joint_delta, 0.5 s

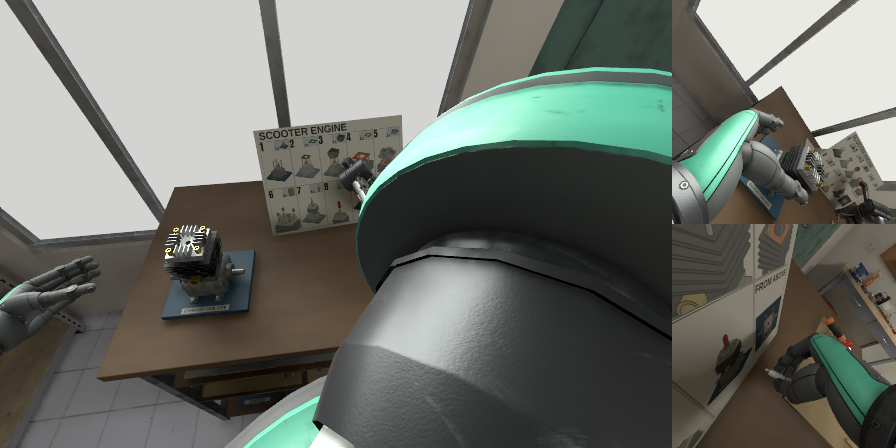R joints 6 16 36 80 -27 -95 83, 259 -609 37, -6 5 -100, -58 -82 0, 6, tips 15 37 124, 23 57 125, 5 60 125, -10 40 59, -21 40 53. L joints 33 12 -25 64 90 -53 28, 564 -23 216, -23 -97 -12, -92 17 35, 96, tips 15 12 123, 21 -106 124, 4 -106 125, -13 -107 122, -28 -104 102. Torso joints 445. Base. Head -54 48. Camera 47 -65 643, 39 -55 -74, -81 -58 0

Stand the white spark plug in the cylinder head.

R471486512579502458473494t503525489i498488495m500488494r500501498l500502498 L500500500499500500500500 B500500500
